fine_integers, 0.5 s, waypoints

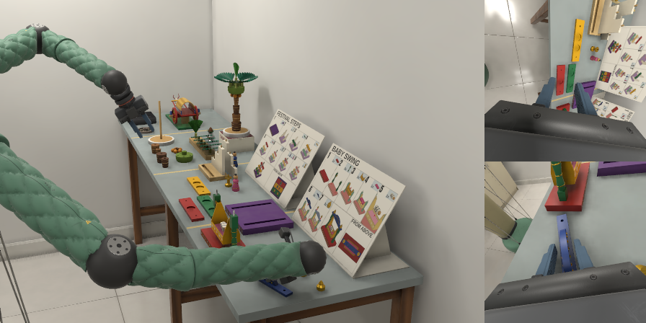R 829 -442 25, -24 78 -57, 96 30 0, 34. L 677 240 274, 47 -3 -88, 86 -21 47, 38. Base. Camera 209 -1742 867, 37 87 -33, 92 -39 0
82854,-44235,2471,-13481,-18293,-7032,3372,67722,24006,27352,21545,17307,5092,3804,0,0,0

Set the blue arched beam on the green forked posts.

82877,-44243,2489,-13489,-18291,-7035,0,67728,24002,27350,21537,17305,5087,3804,-1,0,0
